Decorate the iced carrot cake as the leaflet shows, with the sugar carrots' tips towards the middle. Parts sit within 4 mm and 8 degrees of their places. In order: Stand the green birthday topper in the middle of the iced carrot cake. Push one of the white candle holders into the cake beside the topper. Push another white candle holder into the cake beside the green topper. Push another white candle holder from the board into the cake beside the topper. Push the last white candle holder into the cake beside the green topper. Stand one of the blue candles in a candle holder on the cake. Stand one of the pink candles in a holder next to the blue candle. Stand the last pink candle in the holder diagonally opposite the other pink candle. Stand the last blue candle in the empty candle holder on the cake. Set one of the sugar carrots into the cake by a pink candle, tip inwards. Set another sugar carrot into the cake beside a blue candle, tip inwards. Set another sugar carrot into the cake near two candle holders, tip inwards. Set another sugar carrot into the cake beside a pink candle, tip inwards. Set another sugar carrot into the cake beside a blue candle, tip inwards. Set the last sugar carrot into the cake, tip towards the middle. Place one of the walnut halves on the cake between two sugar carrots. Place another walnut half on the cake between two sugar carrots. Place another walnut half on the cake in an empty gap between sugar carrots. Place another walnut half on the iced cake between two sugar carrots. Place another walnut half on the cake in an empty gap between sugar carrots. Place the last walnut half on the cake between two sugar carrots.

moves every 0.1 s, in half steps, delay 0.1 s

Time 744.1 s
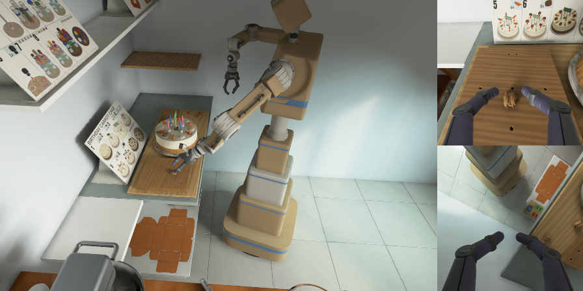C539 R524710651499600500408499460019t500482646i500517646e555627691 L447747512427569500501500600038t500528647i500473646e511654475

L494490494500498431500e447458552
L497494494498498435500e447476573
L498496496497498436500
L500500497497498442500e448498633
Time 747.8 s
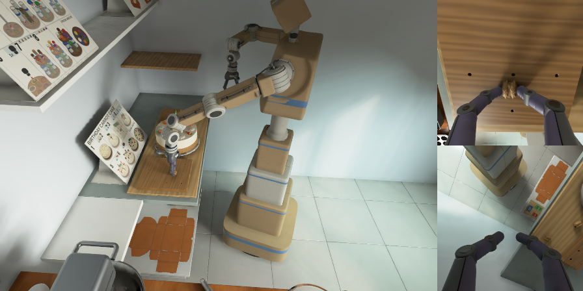C539 R524710651499600500408499460019t500482646i500517646e555627691 L446755512500600500500500600023t500519646i500480647e499657516

hold
Lt500496499i500506499
Li500505499
hold
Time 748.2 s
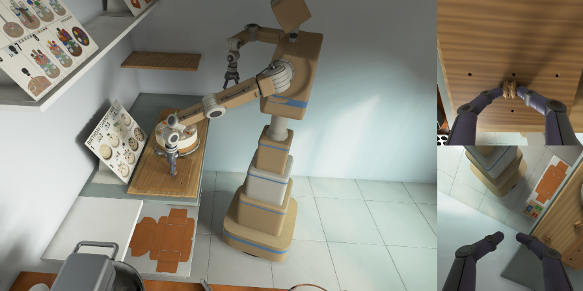C539 R524710651499600500408499460019t500482646i500517646e555627691 L446755511500600500500500600022t500519646i500481646e499657516

hold
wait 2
L508476500
L507454501499496501500
L509434511500480500500i500504499
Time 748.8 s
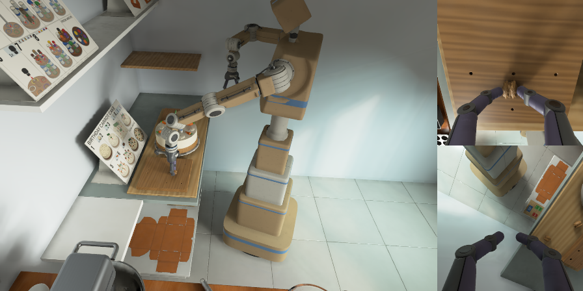C539 R524710651499600500408499460019t500482646i500517646e555627691 L446753511500600500500500600022t500519646i500481646e498655516

L515424525500460500500t500497499
L517412543501432499500
L517404558501408499500
L517412569501396499500i500504499
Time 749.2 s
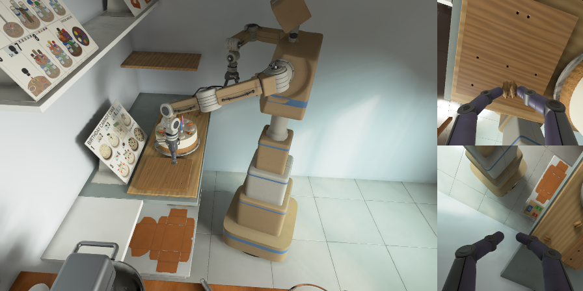C539 R524710651499600500408499460019t500482646i500517646e555627691 L447737518499600500465499594022t500519646i500480647e494642504

L516422576501392499500
L518448589500392497500
L519472601500392497500e491490579
L521490611500392497500e495496598
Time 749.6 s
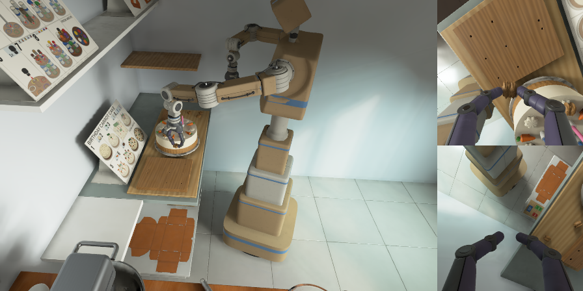C539 R524710651499600500408499460019t500482646i500517646e555627691 L450724534499600500410499544022t500519646i500480647e493637505

L517494613500392500500
L518496606500400500500
L519500590500414500500
L514512558500442500500
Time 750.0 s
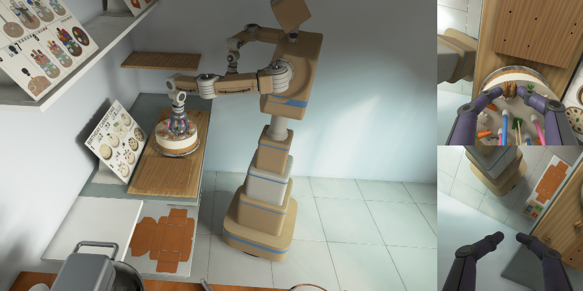C539 R524710651499600500408499460019t500482646i500517646e555627691 L453724559500600500406500466022t500519646i500480647e494638530

L511522529501470501500
L507516507501490501500
hold
hold
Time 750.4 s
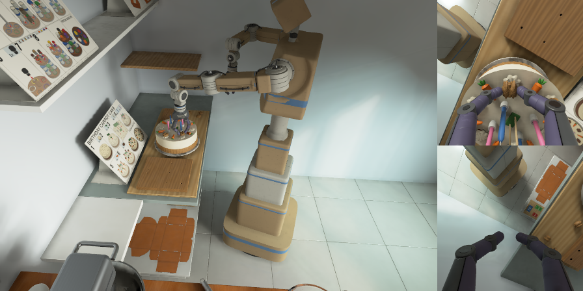C539 R524710651499600500408499460019t500482646i500517646e555627691 L453728563500600500412500453022t500519646i500480647e497640540

hold
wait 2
L510498496
L508500494
L507502493
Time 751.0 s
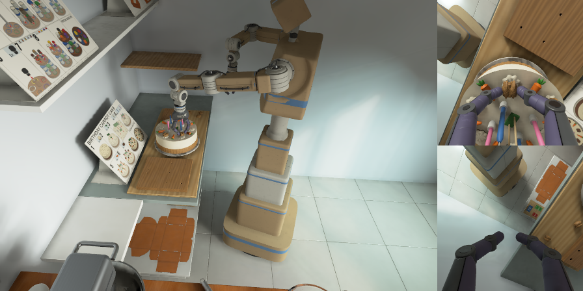C539 R524710651499600500408499460019t500482646i500517646e555627691 L453728563500600500411500454022t500519646i500480647e497640539

L507504493500498500500e503502503
L508504491e500502497
L508504491e503504503
L508502494t500499500i500502500e503504508
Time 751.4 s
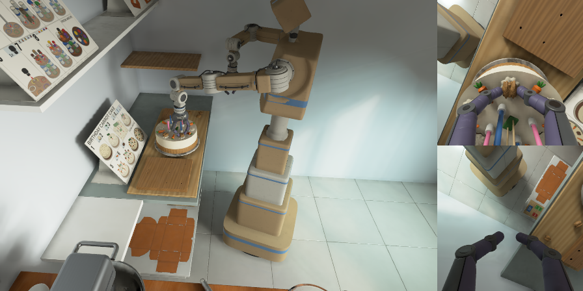C539 R524710651499600500408499460019t500482646i500517646e555627691 L452730562500600500412500453022t500519646i500480647e497640540

Lt500501500i500501500e504504507
Lt500502500i500498500e504502501
Lt500504500i500496500e503502503
Lt500506500i500494500e504502504
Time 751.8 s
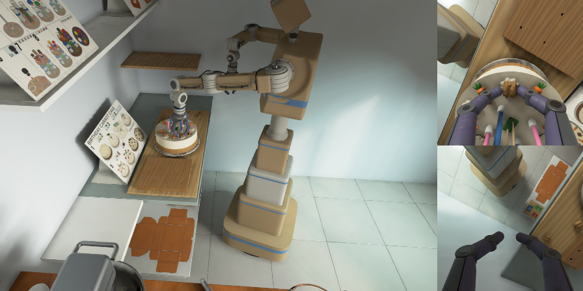C539 R524710651499600500408499460019t500482646i500517646e555627691 L452730562500600500412500453025t500521646i500479647e498640540

Li500496500
Lt500502500
hold
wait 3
R503476500e496480499
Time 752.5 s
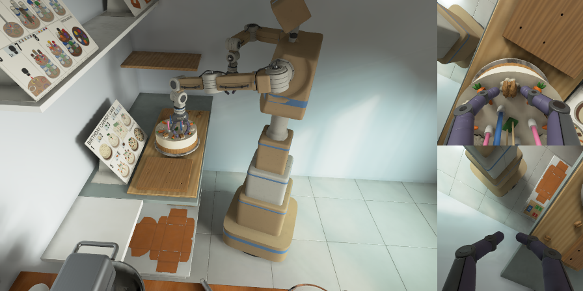C539 R524710651499600500408499460019t500482646i500517646e555627691 L452730562500600500412500453034t500526646i500475647e498640540

R503456500501500499500e497456494
R503446497e497442497
R503454497e498448493 L510496496
R503472497e500468497
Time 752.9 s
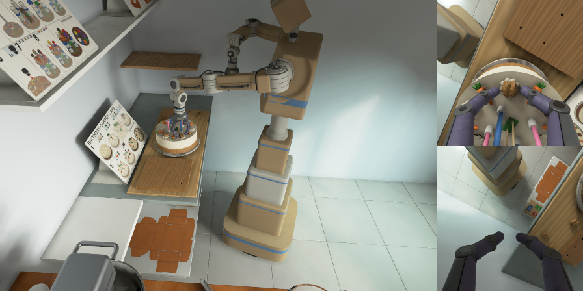C539 R524702651500600500408500460019t500482646i500517646e555620691 L452730562500600500412500453034t500526646i500475647e498640541

R503488500
hold
hold
L508476497
